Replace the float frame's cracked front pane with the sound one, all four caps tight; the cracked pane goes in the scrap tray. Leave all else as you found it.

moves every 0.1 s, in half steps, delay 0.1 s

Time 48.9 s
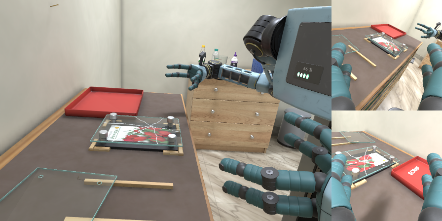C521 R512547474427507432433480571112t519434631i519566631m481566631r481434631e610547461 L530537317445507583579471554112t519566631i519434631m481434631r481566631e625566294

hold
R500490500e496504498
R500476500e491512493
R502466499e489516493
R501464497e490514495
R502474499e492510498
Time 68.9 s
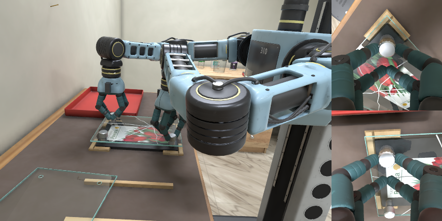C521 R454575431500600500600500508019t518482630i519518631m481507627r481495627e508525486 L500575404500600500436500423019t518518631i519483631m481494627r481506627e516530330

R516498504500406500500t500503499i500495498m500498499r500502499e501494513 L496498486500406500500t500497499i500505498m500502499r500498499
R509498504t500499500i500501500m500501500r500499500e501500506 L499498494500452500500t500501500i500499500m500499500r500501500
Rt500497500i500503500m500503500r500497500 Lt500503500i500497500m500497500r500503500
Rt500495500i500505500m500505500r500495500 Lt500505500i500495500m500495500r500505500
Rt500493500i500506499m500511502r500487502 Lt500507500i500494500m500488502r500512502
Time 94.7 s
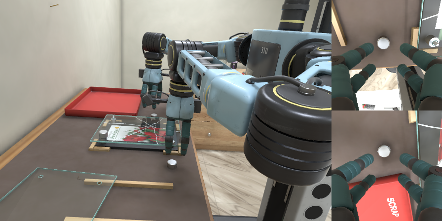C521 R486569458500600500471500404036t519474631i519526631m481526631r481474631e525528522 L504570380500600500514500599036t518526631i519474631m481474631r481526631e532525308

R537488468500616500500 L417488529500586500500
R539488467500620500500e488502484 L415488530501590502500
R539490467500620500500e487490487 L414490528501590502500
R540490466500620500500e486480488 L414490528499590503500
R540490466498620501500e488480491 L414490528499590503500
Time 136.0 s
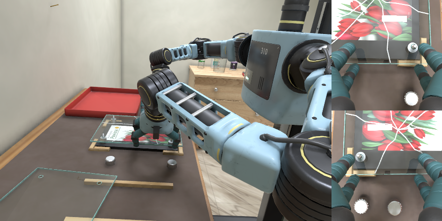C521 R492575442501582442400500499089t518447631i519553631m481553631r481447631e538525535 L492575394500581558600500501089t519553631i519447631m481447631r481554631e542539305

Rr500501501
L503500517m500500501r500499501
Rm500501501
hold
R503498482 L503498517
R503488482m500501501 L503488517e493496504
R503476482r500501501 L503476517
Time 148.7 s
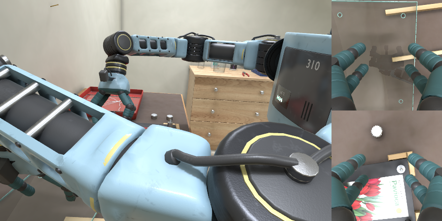C521 R460566395499591459401506515059t518462631i519538631m481537631r481462631e523519463 L450567329512590542599494485060t519538631i519462631m481462631r481538631e514528278

B500549500
B500543500
B500535500
B500528500
B500520500
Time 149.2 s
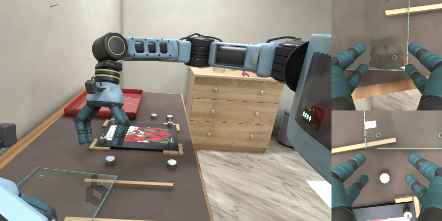C521 R460566370499591459401505515059t518462631i519538631m481537631r481462631e523519438 L450567303512590542599494485060t519538631i519462631m481462631r481538631e514528253

B500512500
hold
hold
R501502502 L502502503 B500500500
R501516495 L502516499
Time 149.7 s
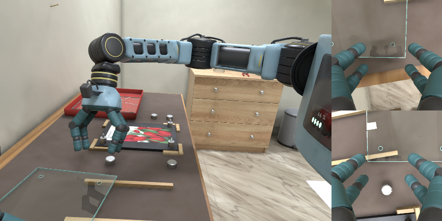C521 R460566365499591459401506515059t518462631i519538631m481537631r481462631e523519432 L450567298512590542599494485060t519538631i519462631m481462631r481538631e514528247

R501532486 L502532496
R500546484500502500500 L501544497
R499550487 L500548500
R499544491 L501544502
R500538493 L504538502
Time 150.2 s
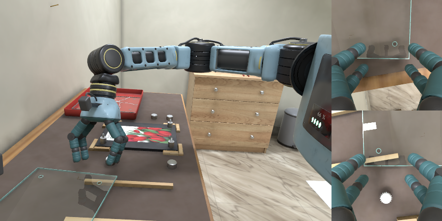C521 R460573362499591458401506516059t518462631i519538631m481538631r481462631e522522431 L450574298512590542599494485060t519538631i519462631m481462631r481538631e515531247

R501528495 L505530504
R503522493 L504522507
R501512490 L503512510
R500506488 L504504511
R499500487 L505500513
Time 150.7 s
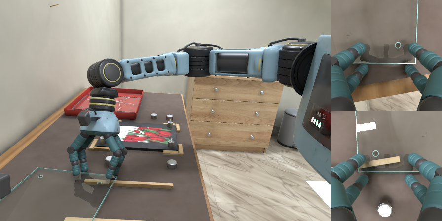C521 R460580361499591458401506516059t518462631i519538631m481538631r481462631e522525430 L450580299512590542599494485060t519538631i519462631m481462631r481538631e515533248

R499498487 L505498513
R500498488
Rm500501500r500501500
Rr500501500
hold
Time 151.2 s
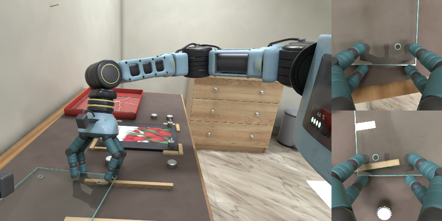C521 R459580360499591459401506516059t518462631i519538631m481538631r481462631e521525429 L450581300512590541599494485060t519538631i519462631m481462631r481538631e515533249

hold
R503484489 L504486511
R503470489 L504472511501502502500r500501500
R503456489498500504500m500501501 L507456512503502505500m500501500
R504452491498500508500 L508448514502500508500
R507450503497496511500e509476515 L519448524503496510500
R509452518497490511500e515480521 L530450538503494510500
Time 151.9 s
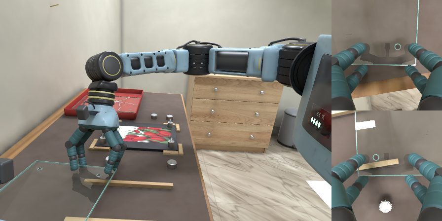C521 R459575360497591460401504516059t518462631i519538631m481538631r481462631e522523430 L450575300510591541599496485060t519538631i519462631m481461631r481538631e515531247

R511466542497484507500m500501500e520490525 L549464562503486505500
R514480562497478502500e524496528 L563480581502480503500r500501501
R516492577496474500500 L572494597503476501500
R516496581497472499500r500500501 L576498604504476500500
R516496581498472501500 L578496607504474500500m500500501
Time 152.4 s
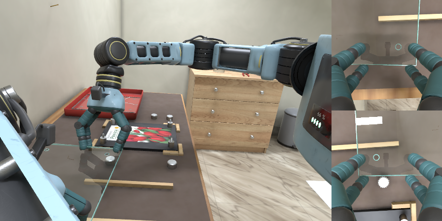C521 R462568372499591459400500504060t518462631i519538631m481538631r481463631e527520436 L459569311501592540600500498060t519538631i519462631m481462631r481538631e518532242

R518496580498472501500 L578494607504474500500
R517496579498472501500r500499501 L578496607505474501500
R518498576497472499500 L577496608505474501500
R516498574497472499500 L575496609504474500500
R516496574497470499500r500499500 L573496610504474500500
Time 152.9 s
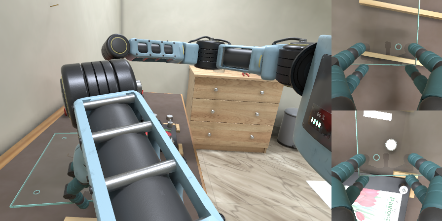C521 R465568392507591459402500482060t518462631i519538631m481538631r481463631e533520442 L475568333492591540598501519060t519538631i519462631m481462632r481538631e516534245

R517496571498470501500 L572496613505474501500
R517496571498470501500m500500499 L571496614505474501500
R518498569498472501500e502490503 L570494612505474501500
R517498567497470499500r500498500e499490498 L568496613505474501500m500499500
R518498564499470498500m500500501e497496495 L565496612505472501500r500499500
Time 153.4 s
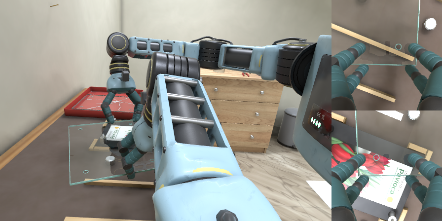C521 R467568412516591461408500462060t518462631i519538631m481538631r481462631e535520444 L490568355484592537592500539060t519538631i519462631m481462632r481538631e512534261

R519496563499470498500m500500501e494500494 L563496614504472502500m500499499r500499500e503500615
R518496557500472500500 L558494608504474502500r500500499
R518498550498476501500 L551496597504478502500r500499500
R516498539499480498500 L542496585505480504500r500500501
R516498530499482498500 L533496571505484504500
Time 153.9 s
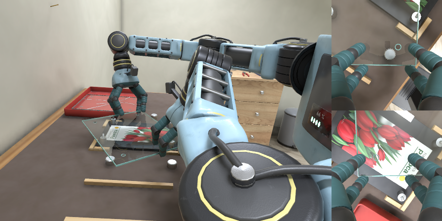C521 R470568428523591466417500444060t518462631i519538631m481538631r481462631e534519443 L504568378477592533582500557060t519538631i519462631m481462630r481538630e512533285

R512498521499486498500 L521496555505488504500r500501501
R512498512499490498500m500501501r500500501 L515496540504492502500m500501501
L505496525
R509500495499496498500
L495498508r500502500
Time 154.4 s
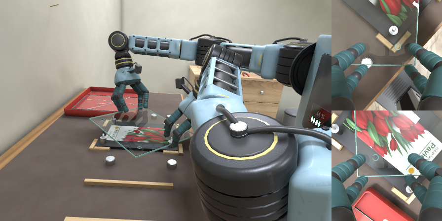C521 R471567435526591468423500436060t518462631i519538631m481537631r481461631e533519442 L510568388474591531576500564060t519538631i519462631m481461631r481537631e515532297

Rm500502500
Lm500502501
R509498488r500501500
Rm500502500 B498496504
B494490510
Rm500502500 Lm500502500r500502501 B490483518
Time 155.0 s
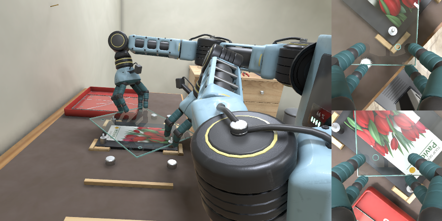C521 R471567435526591469423500436060t518462631i519538631m481538631r481462631e533519442 L510568389473591531576500565060t519538631i519462631m481461631r481538631e516532297

B486476526
Rm500502500 B483469533
Lr500502500 B480463539
B477457544
L494498506 B474452550
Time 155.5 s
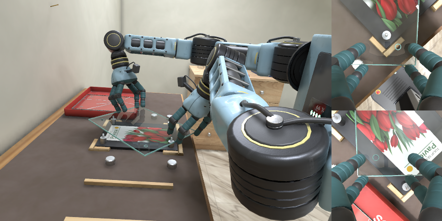C521 R468567436529591472431500428060t518462631i519538631m481538631r481462631e529519450 L512568394470591528569500573060t519538631i519462631m481462631r481538631e527531304

Lm500502500r500502500 B472448555
Rm500503501r500501501 B470444559
B469441562
B468438564
Rm500503500 B467437565
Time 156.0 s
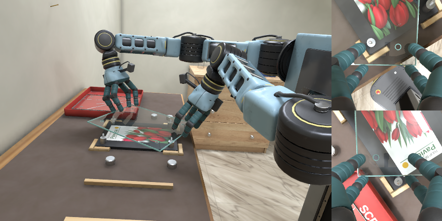C521 R463567437535591479447500415060t518462631i519538631m481538631r481462631e519519463 L514568405465591521552500585060t519538631i519462631m481462631r481538631e548531320

B467437566
Rr500501500 Lr500503500 B467437565
B468438564
B469441562
B471444559
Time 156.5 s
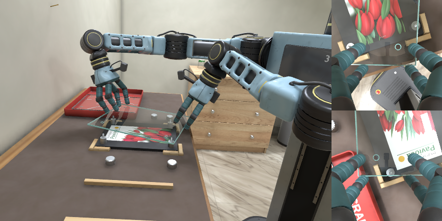C521 R456567437539591488470500405060t518462631i519538631m481538631r481462631e505519475 L514568418461591512530500596060t519538631i519462631m481462631r481538631e567532344

B472447555
B474452550
Lr500502501 B477458545
B480463539
B483469532
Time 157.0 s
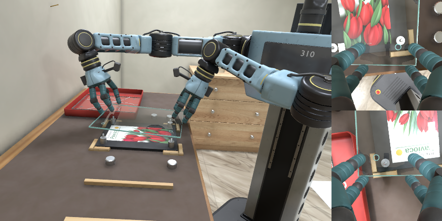C521 R451567435541591496489500401060t518462631i519538631m481538631r481462631e491519482 L511568429459591504510500600060t519538631i519462631m481462631r481538631e579532366

B486476525
B490483518
B494490511
hold
Lm500502501
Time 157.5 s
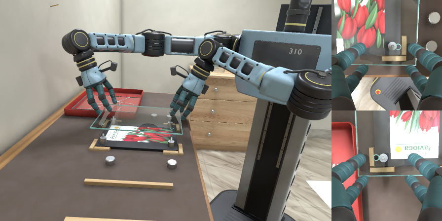C521 R449567434541591499498500400060t518462631i519538631m481538631r481462631e484519485 L509568433459591500501500600060t519538631i519462631m481462631r481538631e582532376

Lr500502500
hold
hold
R513512495 L490510499500500504500
R513522490498498497500 L491520496
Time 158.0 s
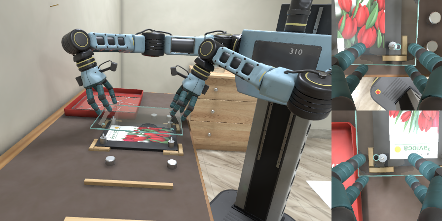C521 R449567434541591499498500400060t518462631i519538631m481538631r481462631e484519485 L509568433459591500501500600060t519538631i519462631m481462631r481538631e582532376

R512526486 L491524493499498503500m500503500r500503500
R512522488498496497500 L490520495
R512514493 L491512496
hold
L493500500
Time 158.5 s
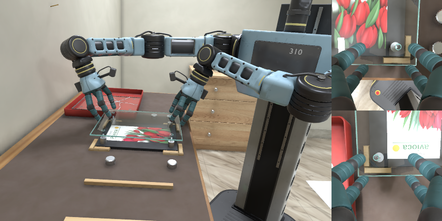C521 R448572432541591500500500400060t518462631i519538631m481538631r481462631e484520482 L509572432460592499500500600060t519538631i519462631m481462631r481539631e582533376

hold
hold
R516504495 L493502497
R515508493498500497500 L493506497r500501500
R515510493 L493508497m500501500
R514510496 L493510497
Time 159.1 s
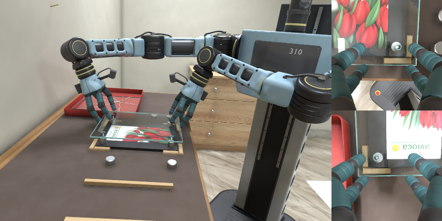C521 R448573432541591499500500400060t518462631i519538631m481538631r481462631e484521482 L509573432460591499499501600060t519538631i519462631m481462631r481538631e582534376

R514512496 L492510498
R515512498 L492510498
R515512498r500500501 L493510500
R515510498 L493510500
hold
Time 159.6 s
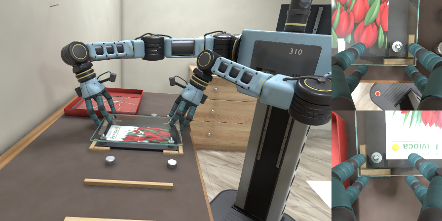C521 R448576432541591499500499400060t518462631i519538631m481538631r481462631e484522482 L509576431460591499500501600060t519538631i519462631m481462631r481538631e583535376

hold
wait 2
R512500497r500500499
R511500498 L495498499
R508500498 L497498499r500502501
R506500499 L501498497
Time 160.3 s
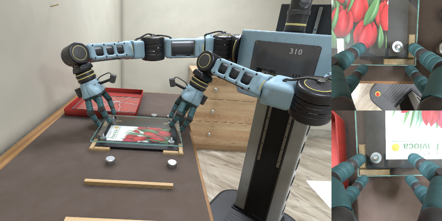C521 R448577432541591499500499400060t518462631i519538631m481538631r481462631e484522482 L509577431459591499500501600060t519538631i519462631m481462631r481538631e583535376

R503500498r500500501 L503500498499502503500
R500500500 L509500499
R496496500 L512496500
R497478499500498500500m500501500 L511478496500498500500r500499500
R508458498497492502500t500506500i500494500m500495500r500506500 L511460487504490500500t500494500i500506500m500506500r500495500
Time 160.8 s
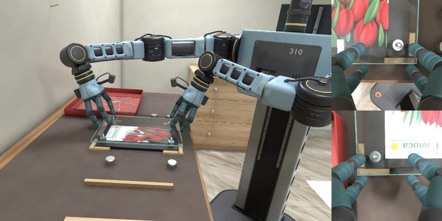C521 R448577431543590499500499400060t518462631i519538631m481540631r481462631e484522480 L510577431458591499500501600060t519538631i519462631m481463631r481540632e584535375

R535456496487470505500t500512500i500488500m500488500r500512500 L519458458513468495500t500488500i500512500m500511500r500489499
R562466491477446512500t500511500 L530470426523446491500m500506500r500489499
R586480484469426514500t500505500i500495500m500490500r500505500 L540482396529424487500t500495500i500505500m500505500r500490500e545528447
R598488481465414516500t500502500i500496500r500504500 L546492382535412484500t500497500i500504500m500503500r500495500
R603494480468406517500t500503499i500496499m500496499r500504499 L548498373534404482500t500498499i500504499m500504499
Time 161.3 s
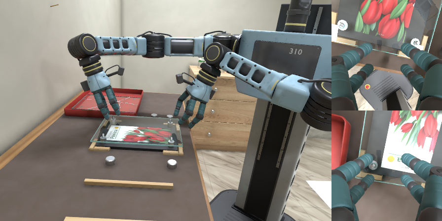C521 R456570430537593499527488405039t518473631i519528631m481530631r481472631e484521489 L515570420463593499472490595039t519527631i519472631m481471631r481529631e588536368

R605496481468404517500t500507499i500489498m500491498r500511498e506496541 L548498371532402483500t500493499i500511498m500510498r500492498
R605498481473404516500t500501500i500499500m500499500r500501500e506492534 L548498371529400483500t500499500i500501500m500501500r500499500
R605498481474402515500 L549500372526400482500e558500449
R605498481477402516500t500497501 L549500372522400482500t500503501m500497501e555482448
R604496479479400515500 L548498371519400481500e556474450
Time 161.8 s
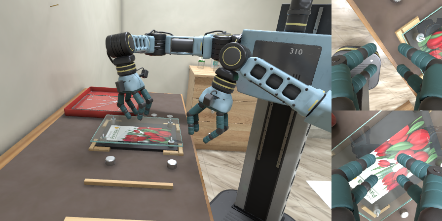C521 R478569425524597500585479452031t518476631i519523631m481524631r481477631e486520499 L525569392475597500414478546031t519524631i519477631m481476631r481525631e602541356

R604496479481400516500t500499500 L548496371517400483500e555472455
R604496479484400516500 L549498372515398482500i500499500e551466460
R604498479489400516500 L549498372513398483500e547464465
R603498480490402515500 L547496376510400482500e541462471
R595498483494408513500 L544496383507406484500e532470479
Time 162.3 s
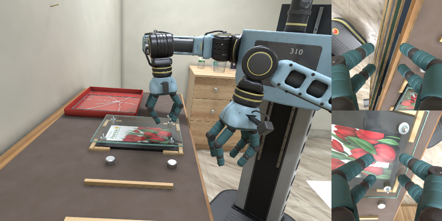C521 R500569421510599500596490527035t518474631i519526631m481526631r481475631e485519497 L536569363489599500406489469035t519526631i519474631m481474631r481526631e614535346

R584498485496418512500 L540496396503416486500
R566498489497436511500 L532498420500436488500
R549498492498456508500 L523498444499454491500
R526498496499476503500 L512498469e501490497
R512500500 L504498488499490498500e501488497
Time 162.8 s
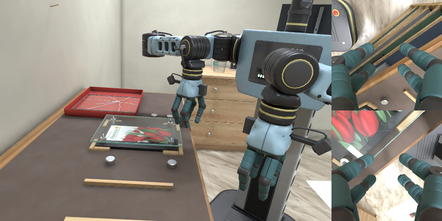C521 R517569417500600500565500576035t518474631i519526631m481526631r481475631e484520487 L544569342499600500439500421035t519526631i519474631m481474631r481526631e620530343

R504500502500498500500
hold
hold
R500498500500500500500
B502502494
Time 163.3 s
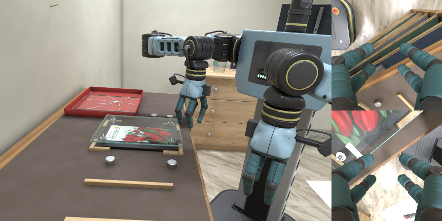C521 R518569417500600500562500579035t518474631i519526631m481526631r481475631e484520486 L545569340500600500442500418035t519526631i519474631m481474631r481526631e620529342

B504505485
L503500501 B507508474
B510510463
R503500501 B513513453
B516516445
